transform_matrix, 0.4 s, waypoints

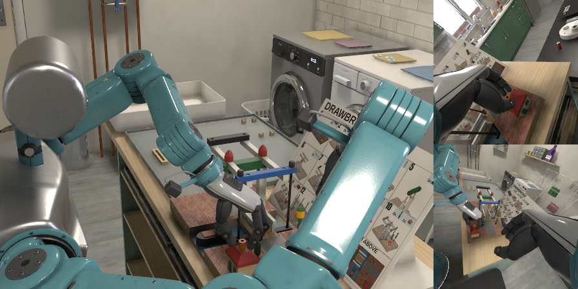R 508 -275 292, -27 27 -93, 71 71 0, 32, tips 15 23 124, 21 70 125, 4 70 125. L 473 -81 110, 6 -2 -100, -86 51 -6, 20, tips 15 -29 124, 22 -65 125, 4 -65 125. Base. Camera 97 -853 673, 36 85 -39, 92 -38 1
right matrix: -0.656 0.706 -0.266 0.508 0.653 0.708 0.268 -0.275 0.378 0.003 -0.926 0.292; gripper: 0.032; thumb: 0.015 0.023 0.124; index: 0.021 0.070 0.125; middle: 0.004 0.070 0.125
left matrix: -0.506 -0.861 0.059 0.473 -0.863 0.506 -0.016 -0.081 -0.016 -0.059 -0.998 0.110; gripper: 0.020; thumb: 0.015 -0.029 0.124; index: 0.022 -0.065 0.125; middle: 0.004 -0.065 0.125
base: 0.000 0.000 0.000

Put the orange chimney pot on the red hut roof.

right matrix: -0.656 0.706 -0.266 0.507 0.653 0.708 0.268 -0.275 0.377 0.003 -0.926 0.292; thumb: 0.015 0.024 0.124
left matrix: -0.517 -0.855 0.048 0.475 -0.856 0.516 -0.032 -0.067 0.002 -0.058 -0.998 0.181; gripper: 0.034; thumb: 0.015 -0.020 0.124; index: 0.022 -0.073 0.126; middle: 0.004 -0.073 0.125
